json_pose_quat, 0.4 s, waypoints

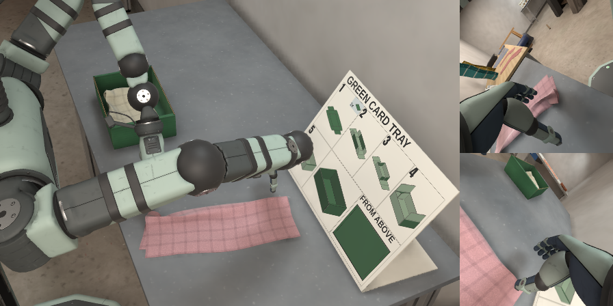R 591 -9 78, 0 0 -100, 1 100 0, 62, tips 13 2 105, 18 76 105, 3 77 105, -10 77 102. L 327 52 84, 1 0 -100, 4 100 0, 81, tips 13 7 104, 18 -86 105, 4 -86 105, -11 -86 102. Base. Camera 202 -819 982, 25 69 -68, 95 -32 2
{"right": {"position": [0.591, -0.009, 0.078], "rotation": [0.000, -0.004, -1.000, 0.000], "gripper": 0.062, "thumb": [0.013, 0.002, 0.105], "index": [0.018, 0.076, 0.105], "middle": [0.003, 0.077, 0.105], "ring": [-0.010, 0.077, 0.102]}, "left": {"position": [0.327, 0.052, 0.084], "rotation": [0.003, 0.018, 1.000, 0.000], "gripper": 0.081, "thumb": [0.013, 0.007, 0.104], "index": [0.018, -0.086, 0.105], "middle": [0.004, -0.086, 0.105], "ring": [-0.011, -0.086, 0.102]}, "base": [0.000, 0.000, 0.000]}

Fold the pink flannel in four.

{"right": {"thumb": [0.013, 0.001, 0.105], "middle": [0.003, 0.076, 0.105], "ring": [-0.011, 0.076, 0.103]}, "left": {"position": [0.328, 0.037, 0.080], "rotation": [0.006, 0.030, 1.000, -0.001], "gripper": 0.070, "thumb": [0.013, 0.002, 0.104], "index": [0.018, -0.080, 0.105], "middle": [0.004, -0.082, 0.105], "ring": [-0.011, -0.081, 0.102]}}
